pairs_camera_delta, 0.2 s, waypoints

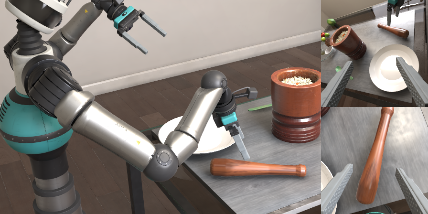R 232 108 1511, 41 74 53, 4 57 -82, 80. L -22 -209 1710, 75 63 -18, -65 66 -38, 80. Camera 878, -7 -90 -43

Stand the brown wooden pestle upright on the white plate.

R: position x=+8 y=+8 z=+9 rotation rx=-0.4 ry=+3.8 rz=+6.0 | L: position x=+0 y=+0 z=+0 rotation rx=+0.0 ry=+0.1 rz=+0.0
